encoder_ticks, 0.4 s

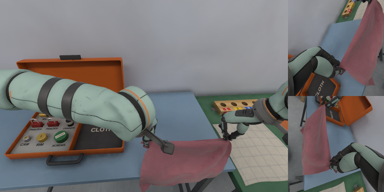R joints 71 107 -60 133 121 -59 15, 383 -282 137, -11 -8 -99, 69 71 -13, 0, tips 12 34 105, 19 43 106, 3 41 105. L joints 103 39 -74 123 100 -98 115, 381 -35 139, -13 5 -99, -90 42 14, 0, tips 13 -33 104, 19 -42 106, 3 -41 105. Torso joints 220. Base. Camera 164 -8 493, 77 -6 -64, -6 -100 1
2858,3265,1361,3560,3421,1377,2217,0,12,34,105,19,43,106,3,41,105,3224,2486,1203,3450,3182,932,3353,0,13,-33,104,19,-42,106,3,-41,105,220,0,0,2048

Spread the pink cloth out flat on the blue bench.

2842,3099,1273,3386,3297,1459,2149,0,18,70,82,14,18,91,4,28,98,3084,2466,1190,3313,2987,1022,3182,0,18,-68,84,14,-17,90,5,-28,97,220,0,0,2048
